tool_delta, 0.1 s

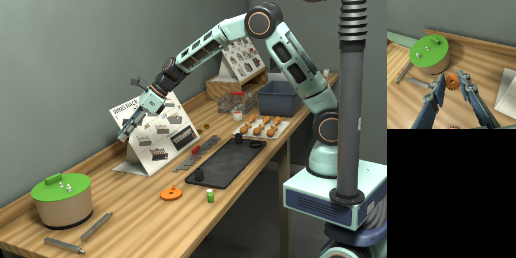R -285 481 1341, -70 71 -11, -15 0 99, 29. Base. Camera 714, -3 34 94, 100 9 0

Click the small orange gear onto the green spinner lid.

R500501500500500500471 B492526500
